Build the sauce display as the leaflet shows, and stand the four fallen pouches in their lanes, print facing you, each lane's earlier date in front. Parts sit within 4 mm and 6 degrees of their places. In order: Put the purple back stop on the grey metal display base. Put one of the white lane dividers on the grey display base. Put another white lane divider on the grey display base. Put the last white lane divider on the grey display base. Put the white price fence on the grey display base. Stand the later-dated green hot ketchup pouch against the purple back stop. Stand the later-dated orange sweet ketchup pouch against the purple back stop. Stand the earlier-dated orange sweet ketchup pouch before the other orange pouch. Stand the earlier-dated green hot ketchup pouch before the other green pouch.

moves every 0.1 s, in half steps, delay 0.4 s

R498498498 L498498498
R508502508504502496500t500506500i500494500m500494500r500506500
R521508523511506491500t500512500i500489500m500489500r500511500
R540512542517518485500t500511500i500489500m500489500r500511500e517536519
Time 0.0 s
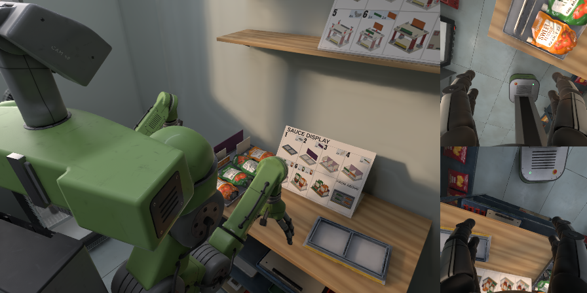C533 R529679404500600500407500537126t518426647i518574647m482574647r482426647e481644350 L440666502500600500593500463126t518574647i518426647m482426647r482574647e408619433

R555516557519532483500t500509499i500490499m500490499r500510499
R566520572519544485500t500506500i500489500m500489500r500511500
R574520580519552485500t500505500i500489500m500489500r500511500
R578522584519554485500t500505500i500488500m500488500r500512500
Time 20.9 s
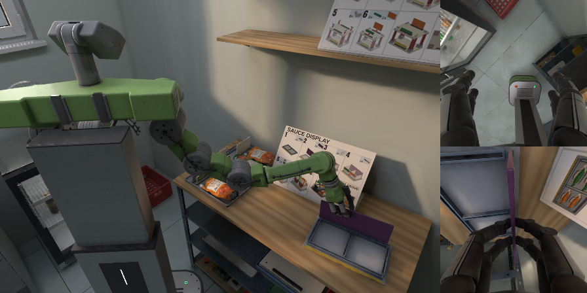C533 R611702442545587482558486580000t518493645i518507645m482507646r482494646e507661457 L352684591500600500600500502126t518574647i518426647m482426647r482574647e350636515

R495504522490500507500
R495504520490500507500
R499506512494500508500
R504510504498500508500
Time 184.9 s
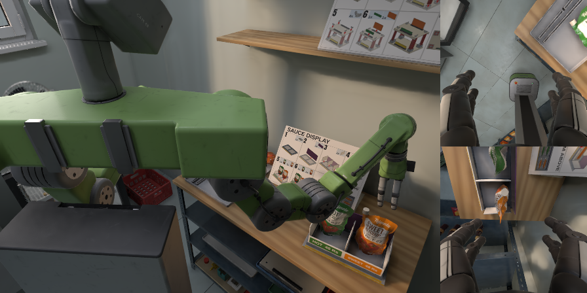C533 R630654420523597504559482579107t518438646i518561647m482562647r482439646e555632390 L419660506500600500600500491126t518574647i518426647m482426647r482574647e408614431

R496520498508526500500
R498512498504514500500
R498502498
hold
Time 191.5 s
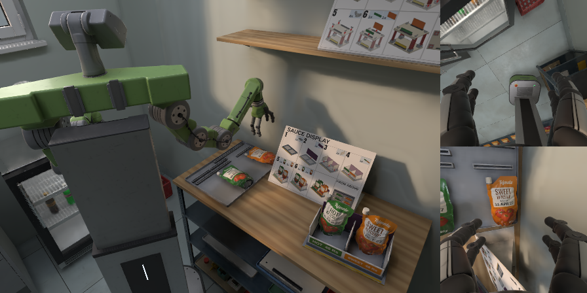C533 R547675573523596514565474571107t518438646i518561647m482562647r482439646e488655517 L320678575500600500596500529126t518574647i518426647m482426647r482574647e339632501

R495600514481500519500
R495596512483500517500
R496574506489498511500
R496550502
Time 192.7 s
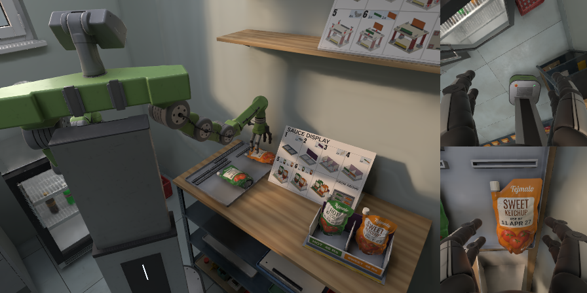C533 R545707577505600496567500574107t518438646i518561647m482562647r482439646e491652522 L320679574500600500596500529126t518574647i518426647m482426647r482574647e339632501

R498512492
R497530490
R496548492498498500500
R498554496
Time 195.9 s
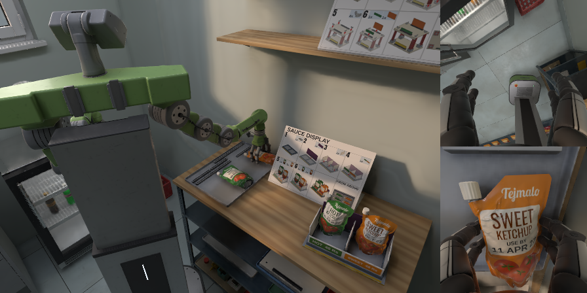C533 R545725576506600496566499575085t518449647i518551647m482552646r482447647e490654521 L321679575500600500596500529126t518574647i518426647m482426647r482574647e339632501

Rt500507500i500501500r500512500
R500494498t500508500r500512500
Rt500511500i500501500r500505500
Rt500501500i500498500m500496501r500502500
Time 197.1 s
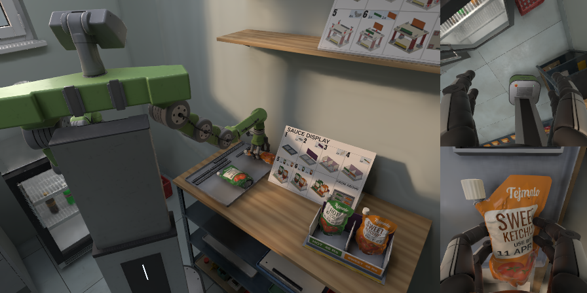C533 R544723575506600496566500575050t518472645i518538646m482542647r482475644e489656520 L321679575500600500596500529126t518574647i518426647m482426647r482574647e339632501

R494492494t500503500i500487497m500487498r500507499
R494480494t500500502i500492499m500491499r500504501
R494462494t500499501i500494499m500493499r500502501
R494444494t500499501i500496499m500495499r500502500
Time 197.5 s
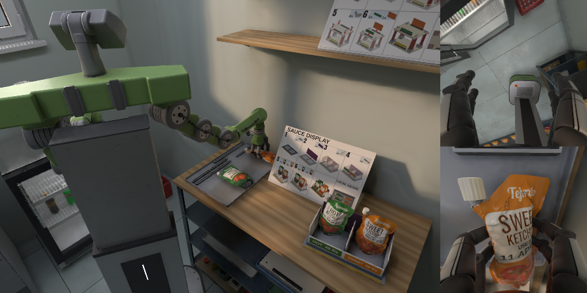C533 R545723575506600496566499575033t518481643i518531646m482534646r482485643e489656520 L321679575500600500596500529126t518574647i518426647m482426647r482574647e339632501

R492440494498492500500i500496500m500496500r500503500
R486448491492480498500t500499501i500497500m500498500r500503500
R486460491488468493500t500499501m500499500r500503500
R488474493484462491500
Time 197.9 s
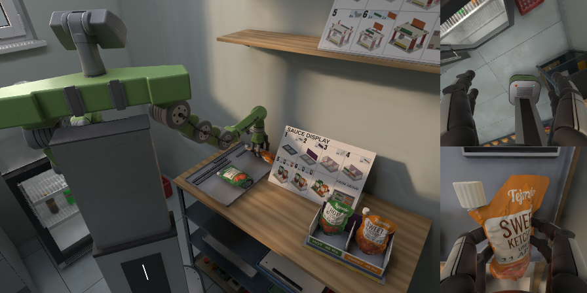C533 R544718574505600495566500575035t518480645i518531646m482533646r482481646e489657519 L321679575500600500596500529126t518574647i518426647m482426647r482574647e339632501

R490486493484458491500t500493501i500497500m500495500r500492500
R492490494484456491500t500492501i500499500m500495500r500489499
R494490496486466491500t500493500r500489498
R496492496492484496500m500499500r500493498
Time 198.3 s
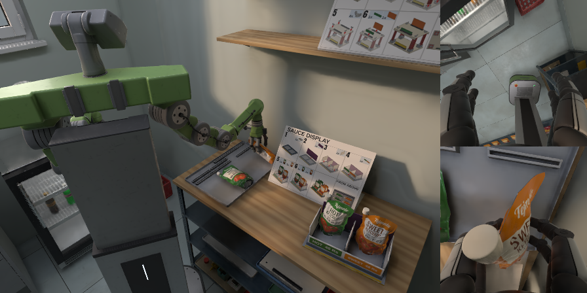C533 R542709573510599491553502585035t518479646i518530647m482533647r482479647e487657519 L321679575500600500596500529126t518574647i518426647m482426647r482574647e339632501

Rr500499500
Rm500501500
Rr500504501
Rr500504500
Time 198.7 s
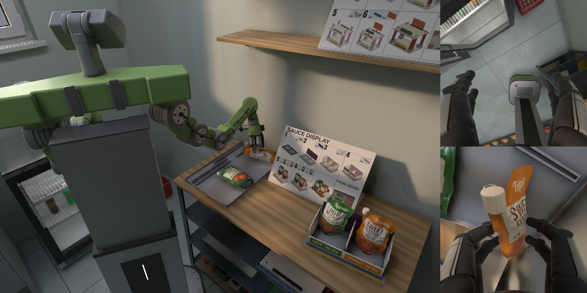C533 R541708572519597485529509595042t518471647i518529647m482528647r482468646e483659520 L320679575500600500596500529126t518574647i518426647m482426647r482574647e339632501

Rr500504500
Rt500499500i500501500m500501500r500503500
Rt500493500i500507500m500507500r500496500
R498502496t500488500i500512500m500512500r500488500
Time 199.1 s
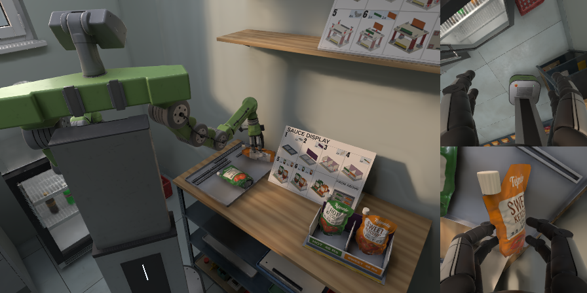C533 R541708572519597485529509595043t518470646i518529647m482529647r482468647e483658520 L321679575500600500596500529126t518574647i518426647m482426647r482574647e339632501

R498506496502500500500t500484500i500517500m500517500r500481499
R498508496502500502500t500483500i500518500m500518500r500476498
R496508496504502502500t500482500i500519500m500519500r500473497
R496510496504502502500t500479499i500519500m500518500r500472496
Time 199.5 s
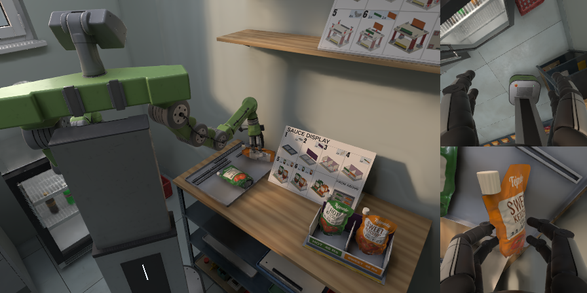C533 R541708572519597485529509595050t518466646i518532647m482533647r482467647e483658520 L321679575500600500596500529126t518574647i518426647m482426647r482574647e339632501

R496514496504502504500t500476497i500518499m500518499r500479497
R496514496504502504500t500481496i500514499m500514499r500493501
R496514494506502504500t501491498r500503502
R496516494506502504500t501499501r500506503
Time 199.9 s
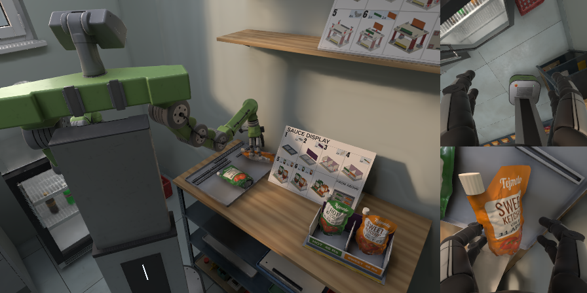C533 R541710571517598487530508595095t518443647i518554647m482554647r482438645e483659520 L321679575500600500596500529126t518574647i518426647m482426647r482574647e339632501

R494516494506502504500t500505503
R494516494506502504500t500507503
R494514492506502504500
R494512492506504504500t500503501
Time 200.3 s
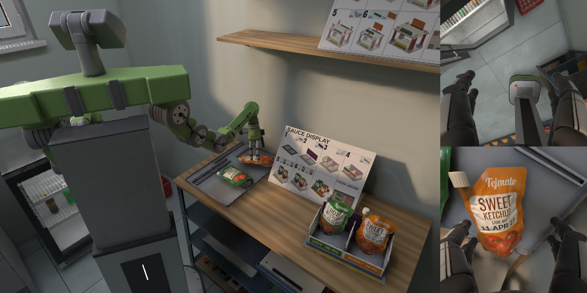C533 R540713571514598490531506595126t519421643i518571646m482571646r482426645e483660518 L321679575500600500596500529126t518574647i518426647m482426647r482574647e339632501

R494512492
R496510494504502504500
R496508494506502504500
R494504494
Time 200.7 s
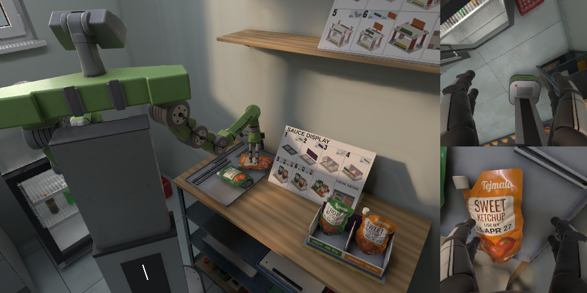C533 R539717570511599493532503595126t519428646i518572646m482571646r482429646e483662516 L321679575500600500596500529126t518574647i518426647m482426647r482574647e339632501

R494504494504502502500t500501500
R494500496
R496500496502502502500
R496498496
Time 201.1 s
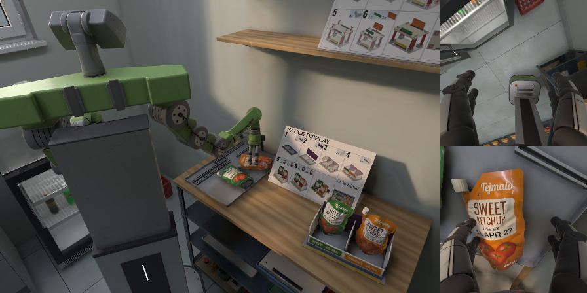C533 R539720569508600496534501594126t519428647i518572646m482571646r482429646e483663514 L321679575500600500596500529126t518574647i518426647m482426647r482574647e339632501

R496498496
R496498496502500500500
Rt499500500
R498498496
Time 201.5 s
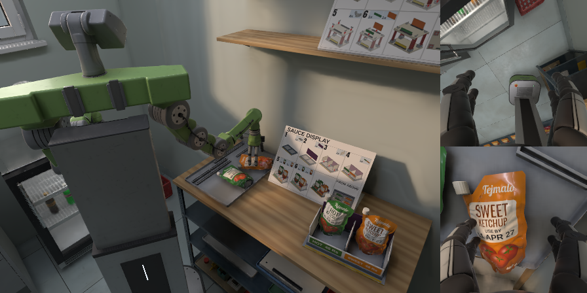C533 R538720569506600497535501594126t519429646i518572646m482571646r482429646e482664513 L321679575500600500596500529126t518574647i518426647m482426647r482574647e339632501

hold
hold
hold
Rt501500500
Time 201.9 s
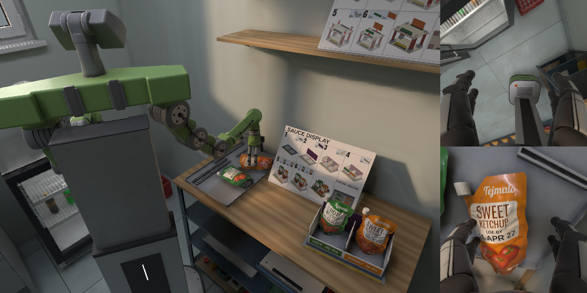C533 R537720569506600498535500594126t518429646i518572646m482571646r482429646e482665513 L321679575500600500596500529126t518574647i518426647m482426647r482574647e339632501

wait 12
Rt500500501
hold
hold
Rt500501500
hold
hold
hold
hold
hold
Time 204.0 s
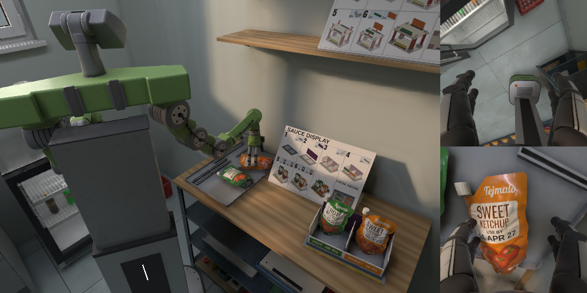C533 R537720569506600498535500594126t519429647i518572646m482571646r482429646e482665513 L321679575500600500596500529126t518574647i518426647m482426647r482574647e339632501

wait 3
Rt499500499
hold
hold
R493496482500496500500
R488498465500492500500
R488508463500492500500t501500500
R491520474500494500500
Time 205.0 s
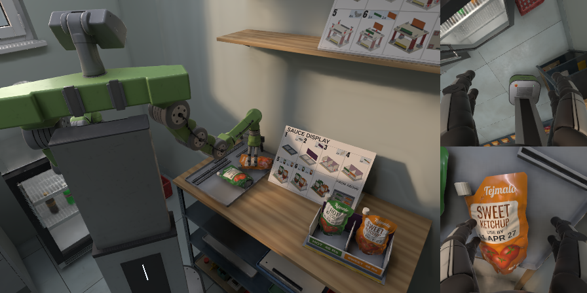C533 R537720569506600498535500594126t518429646i518572646m482571646r482429646e482665513 L321679575500600500596500529126t518574647i518426647m482426647r482574647e339632501

R495528486500496500500
R496528494
R498516498
hold
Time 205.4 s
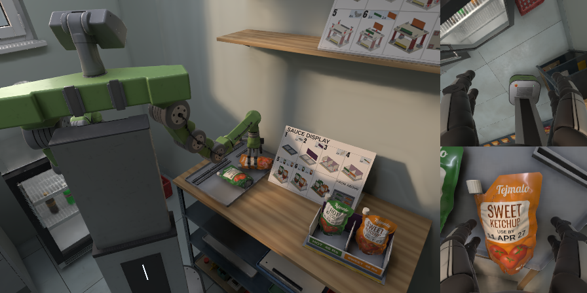C533 R536721564506600498531500595126t518429646i518572646m482571646r482429646e480668509 L321679575500600500596500529126t518574647i518426647m482426647r482574647e339632501

hold
R500500500502500504500t500504500i500497500m500496500r500503500
R502500502502500508500t500509500i500491500m500490500r500509500
R502500502502500508500t500513501i500487500m500487500r500512500
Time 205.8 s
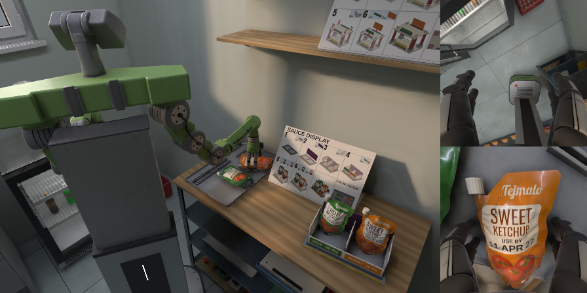C533 R535726562506600498530500596126t519429646i518571646m482571646r482429646e479669507 L321679575500600500596500529126t518574647i518426647m482426647r482574647e339632501

R502502502502500506500t500511501i500487500m500487500r500512500
R500502502502500504500t500508501i500486501m500487500r500512500
Rt500507500i500486500m500487500r500513500
Rt500507501i500486501m500486501r500513501
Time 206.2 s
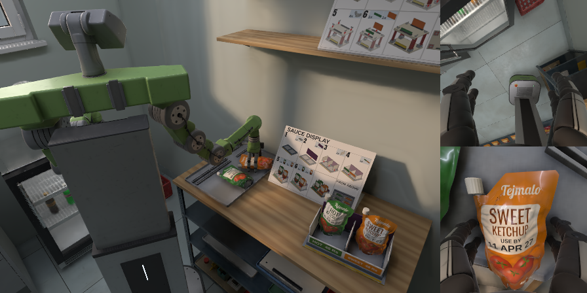C533 R535726562504600499529500596121t519432646i518569646m482567646r482433647e480669508 L320679575500600500596500529126t518574647i518426647m482426647r482574647e339632501

Rt500508500i500486501m500486501r500514501
R498500498t500509500i500486501m500486501r500514501
R498500496t500509500i500487501
R498498494t500509500i500500501m500488500r500512500
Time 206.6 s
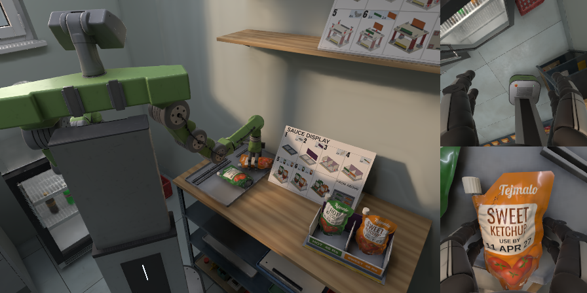C533 R536726563500600500529500596100t519441646i518557646m482554646r482444646e482667508 L320679575500600500596500529126t518574647i518426647m482426647r482574647e339632501

R496496494498500498500t500508500i500502500m500501500r500512500
R496494494498500496500t500508500r500512500
R496492494498500496500t500508500m500501500r500512500
R496488494498500496500t500508500i500499500m500499500r500512500
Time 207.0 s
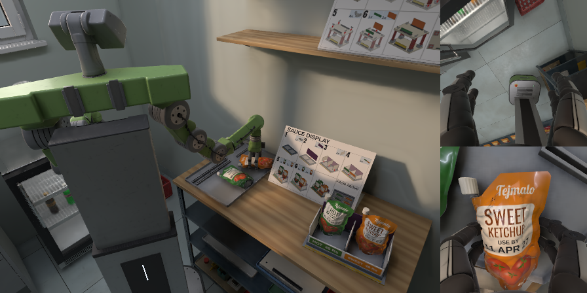C533 R536726564500600500529500596084t518449646i518549647m482547647r482450647e481667509 L321679575500600500596500529126t518574647i518426647m482426647r482574647e339632501

R496488496498500494500t500510500i500499500m500499500r500512500
R498488496498500494500t500511500m500499500r500505499
R498490496498500494500t500504500r500502500
Rt500504499i500486501m500487501r500510498
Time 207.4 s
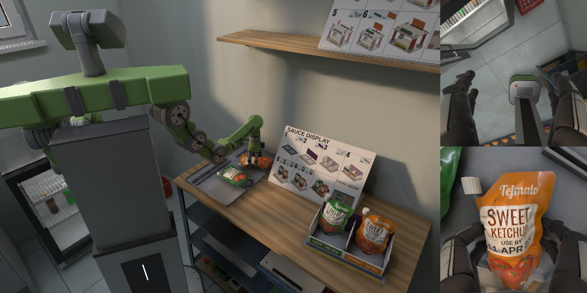C533 R536725563502600499529500596082t518456647i518554646m482552646r482459647e480668508 L321679575500600500596500529126t518574647i518426647m482426647r482574647e339632501

R498494498t500510498i500477501m500477500r500519496
Rt500515497i500472499m500473498r500524494
Rt500515497i500475498m500476497r500523494
Rt500514497i500477497m500477497r500522494
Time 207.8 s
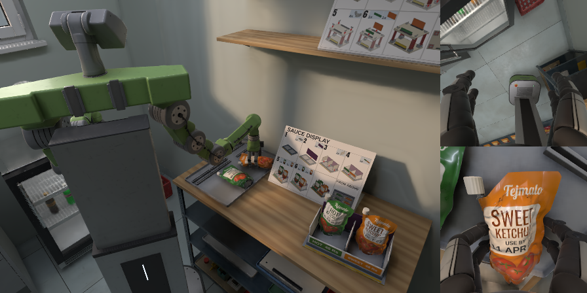C533 R535724562506600498529500596078t518463647i518557646m482555646r482463647e479669507 L321679575500600500596500529126t518574647i518426647m482426647r482574647e339632501

Rt500514497i500479497m500477497r500521495
Rt501513498i500480497m500477497r500520495
Rt501511498i500480497m500477496r500519495
Rt500509498
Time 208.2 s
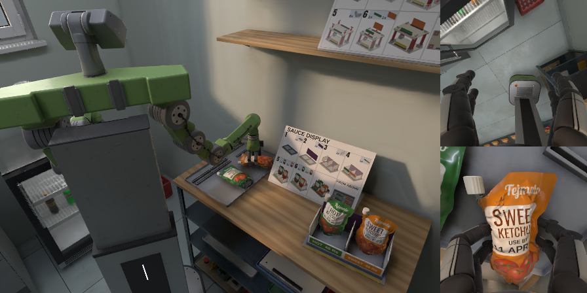C533 R535723562507600498529500596057t518469646i518543646m482543646r482473645e479669507 L321679575500600500596500529126t518574647i518426647m482426647r482574647e339632501

Rt500507499i500484498m500481497r500515497
Rt500504500i500488499m500486498r500510498
Rt500501501i500492500m500489499r500507500
Rt500501500i500494499m500491499r500506499
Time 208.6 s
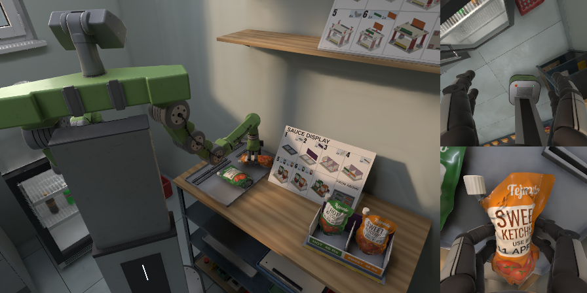C533 R535723563507600498529500596044t518478645i518538646m482539647r482480644e479669507 L320679575500600500596500529126t518574647i518426647m482426647r482574647e339632501

Rt501501500i500494499m500492499r500505499
Rt501501500i500494500m500492500r500506499
Rt501503499i500491499m500490499r500508498
Rt500507498i500486499m500485498r500513497
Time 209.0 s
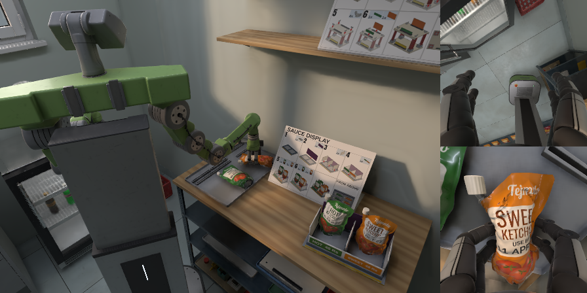C533 R535723563507600498529500596045t518477646i518538647m482539647r482478646e479669507 L320679575500600500596500529126t518574647i518426647m482426647r482574647e339632501

Rt500510497i500482498m500480497r500517495
Rt500510498i500480498m500479497r500518495
Rt500507498i500483498m500483498r500515496
Rt500504499i500487498m500487498r500510497
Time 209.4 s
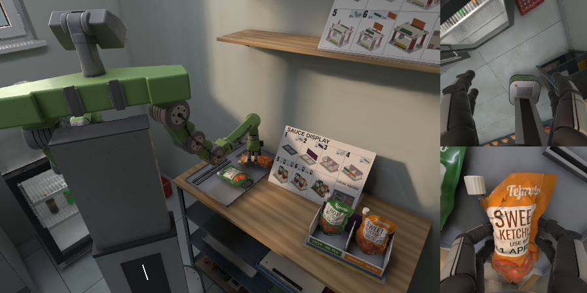C533 R535723562507600498529500596053t518474647i518543647m482542647r482475647e479669507 L321679575500600500596500529126t518574647i518426647m482426647r482574647e339632501

Rt500501500i500491499m500490499r500507498
Rt500500501i500493500m500492500r500505499
Ri500493500m500493500r500505499
Rt501501500i500493500r500506499
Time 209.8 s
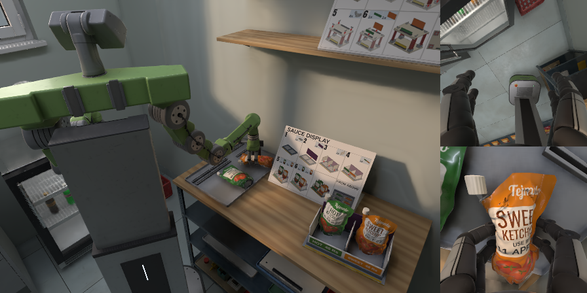C533 R535723562507600498529500596045t518478645i518540647m482538647r482479646e479669507 L321679575500600500596500529126t518574647i518426647m482426647r482574647e339632501

Rt501503499i500491499m500491499r500508498
Rt500505499i500489499m500489499r500510498
Rt500507498i500485499m500486498r500513497
R500492496t500509498i500483498m500483498r500515496
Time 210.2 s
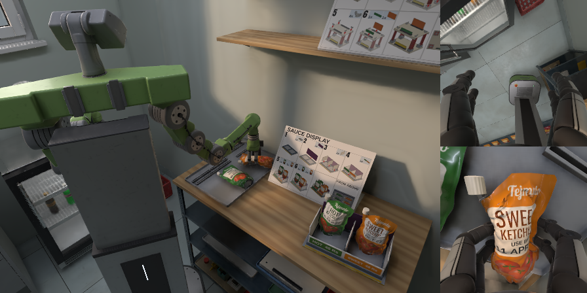C533 R535723562507600498529500596052t518475647i518542647m482541647r482476647e479669507 L321679575500600500596500529126t518574647i518426647m482426647r482574647e339632501

R498478496
R498460496t500506498i500486498m500486498r500512496
R498442498t500503499i500490499m500489499r500509498
R498438500498494498500t500502500i500494500m500492499r500507498
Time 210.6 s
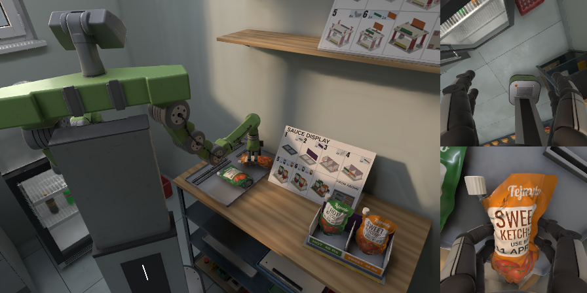C533 R535723562507600498529500596052t518475646i518543647m482541647r482476647e479669507 L321679575500600500596500529126t518574647i518426647m482426647r482574647e339632501

R496448498492480494500t501501500i500495500m500493499r500506499
R494462498486468491500t501501500i500496500m500494499r500506499
R496476500483462489500m500494499r500506498
R496484500481460487500t500502499i500496499r500506498
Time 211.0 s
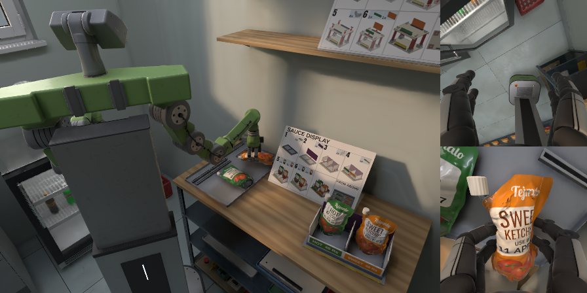C533 R535715562507600498529500596045t518477646i518538646m482538647r482478647e479668508 L321678575500600500596500528126t518574647i518426647m482426647r482574647e339632501

R496486500481458487500m500494499
R494486500481458489500t500502500
R496486498481458489500t500504499i500492499m500490499r500510497
R496486498479458489500t500507499i500488499m500486499r500513497
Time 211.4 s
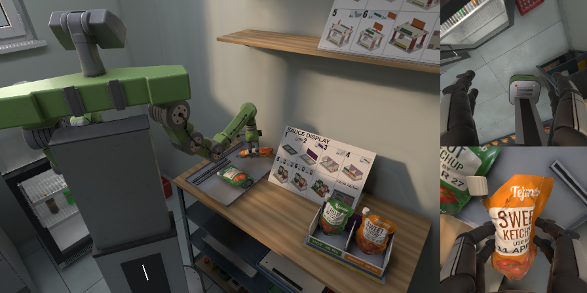C533 R535709562514599491506509599049t518475647i518540647m482540647r482475648e478666510 L321679575500600500596500529126t518574647i518426647m482426647r482574647e339632501

R494486498479460489500i500487499m500485498r500513496
R494488498478460491500i500489499m500487498r500512497
R494488498476460491500t500503499i500492499m500490498r500508497
R494488498474462491500t500501499i500495499m500492499r500506498
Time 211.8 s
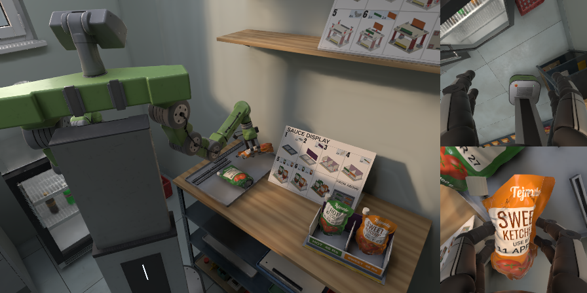C533 R535707562526595483477523594051t518474647i518541647m482541647r482475647e475666511 L321679575500600500596500529126t518574647i518426647m482426647r482574647e339632501

R494486498476462493500m500493500
R494486498474462493500t500501500i500496500m500494500r500505499
R494488496474462493500t500501500i500496500r500505499
R494488498474462493500
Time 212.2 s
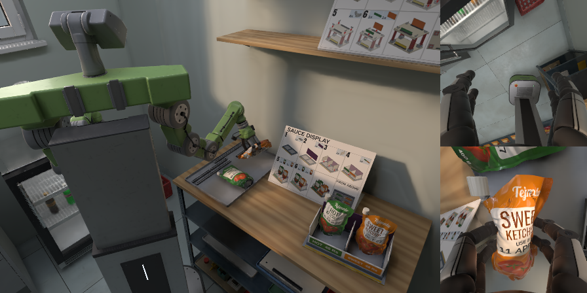C533 R534705562538589477453541578045t518477646i518538647m482539647r482478647e471667512 L321679575500600500596500529126t518574647i518426647m482426647r482574647e339632501

R494488498472464493500
R494488498470464492500i500494499m500491499r500507498
R494488496470464492500t500503500i500492499m500490499
R492490496470464492500m500489498r500508498
